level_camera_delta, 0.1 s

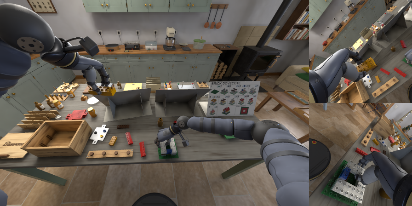R 54 647 300, 0 100 -3, -99 -1 -11, 25, tips 15 26 124, 23 67 125, 6 67 125, -10 42 56, -22 42 51. L -202 227 327, 0 100 0, -14 0 -99, 25, tips 15 -26 125, 24 -66 124, 7 -66 125, -10 -43 56, -22 -42 51. Base. Head 0 43. Camera 710, 0 68 73, 100 0 0

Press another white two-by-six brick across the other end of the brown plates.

R501508500500500500485t503533487i498483495m499483493r500500501l500500501 L500500500500500500485t504465487i497517494m499517493r500500500l500500500 B500500500 E501500
